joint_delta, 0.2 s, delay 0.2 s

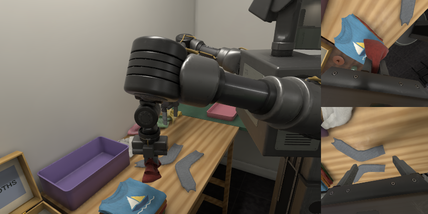R joints 108 42 -114 126 -73 4 18, 433 -279 191, 0 0 -100, -44 -90 0, 100. L joints 112 20 -118 114 -63 11 -89, 472 151 202, 0 0 -100, -100 2 0, 15. Torso joints 756. Base. Camera 367 729 662, 11 -92 -37, -99 -10 -4

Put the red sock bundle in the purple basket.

R501500500502500500502500 L501500500502500499502499 B507500490
